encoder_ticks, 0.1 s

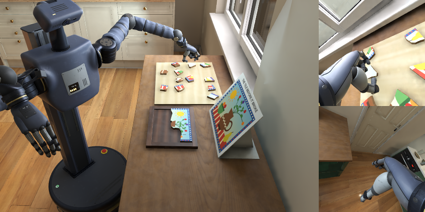R joints 110 78 -70 125 -91 95 -134, 420 -320 313, 0 0 -100, 100 0 0, 96, tips 15 -12 123, 21 106 124, 4 106 125, -13 107 122, -28 104 102. L joints 74 119 -96 82 83 -38 30, 218 803 61, 0 -1 -100, -53 -85 1, 29, tips 16 -17 107, 16 -77 107, 6 -44 74, -10 -40 66, -21 -39 59. Torso joints 593. Base. Camera 1071 -532 891, -51 60 -61, 77 64 -1
3298,2937,1257,3468,1015,3128,524,96,15,-12,123,21,106,124,4,106,125,-13,107,122,-28,104,102,2889,3403,958,2985,2989,1618,2393,29,16,-17,107,16,-77,107,6,-44,74,-10,-40,66,-21,-39,59,593,0,0,2048

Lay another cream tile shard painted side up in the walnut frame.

3297,2937,1257,3468,1015,3129,524,96,15,-12,123,21,106,124,4,106,125,-13,107,122,-28,104,102,2909,3373,915,2893,3048,1645,2316,29,16,-17,107,16,-78,107,6,-44,74,-10,-40,66,-21,-39,59,593,0,0,2048
